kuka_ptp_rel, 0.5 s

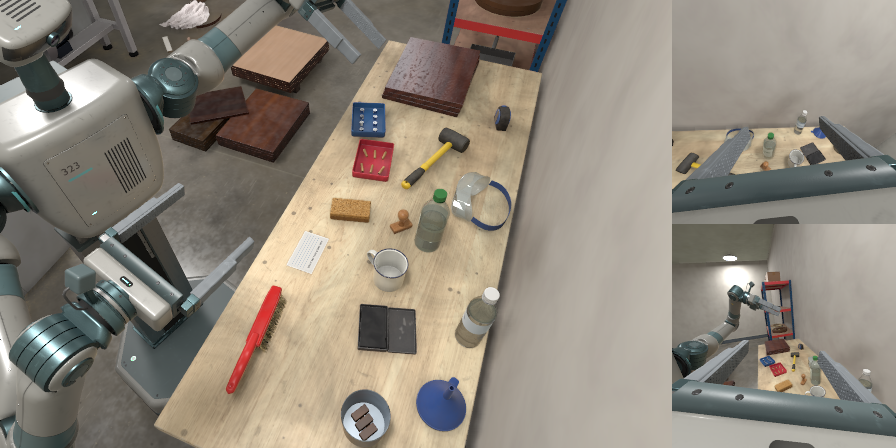R joints 61 23 -18 112 -70 71 -2, 523 -12 524, -8 99 -7, 97 6 -24, 128. L joints 62 98 -8 132 -91 81 61, 453 482 550, 87 4 -48, 19 -94 28, 128. Torso joints 801. Camera 929 -222 1056, -38 48 -79, 78 62 0

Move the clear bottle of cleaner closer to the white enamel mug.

R: PTP_REL {A1 -0.01, A2 0.02, A3 0.02, A4 0.05, A5 0.01, A6 -0.01, A7 0.03}
L: PTP_REL {A1 2.51, A2 -8.14, A3 -14.31, A4 -5.17, A5 -7.86, A6 1.92, A7 0.99}
